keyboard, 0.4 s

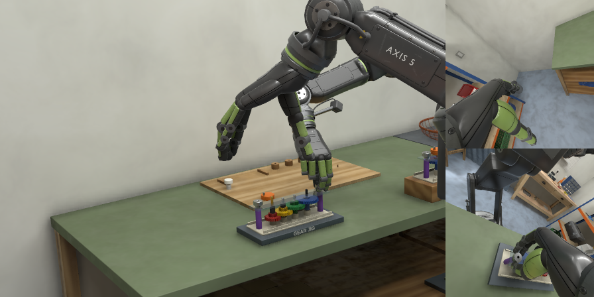R 203 576 1719, 0 100 0, 27 0 -96, 17, tips 15 27 124, 24 58 125, 6 61 125, -10 40 66, -22 39 60. L 49 293 1041, 0 100 0, 94 0 -34, 96, tips 15 12 123, 21 -106 124, 4 -106 125, -13 -107 122, -28 -104 102. Base. Camera 1517, -2 26 96, 100 6 0

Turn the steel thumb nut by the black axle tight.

R> w1 e25 x17 thumb 1 12 -3 index 0 -4 -2 middle 0 -7 -2 ring 0 0 -3 little 1 0 -3 L> d1
